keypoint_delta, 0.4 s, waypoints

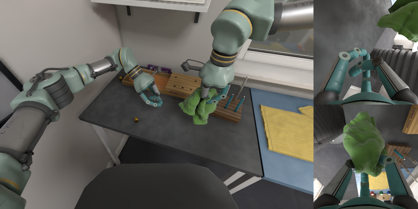R 171 342 335, 1 100 2, 75 -2 66, 9, tips 0 22 116, 7 7 144, -6 -1 142. L 14 449 422, 62 69 -39, 63 -72 -28, 12, tips 0 -29 102, 6 -3 145, -7 -2 145. Base. Head -1 47. Camera 566, 0 74 68, 100 0 0

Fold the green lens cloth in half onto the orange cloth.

R502494505502499497496500491t500507487i490492495m508499497 L496501508500492489512488491t500501498i498500500m504499499
